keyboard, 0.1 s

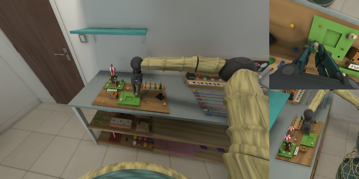R 17 467 568, 0 100 0, -99 0 13, 19. Camera 554, 0 62 78, 100 0 0

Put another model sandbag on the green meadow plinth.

> a1 f2 s1 x18
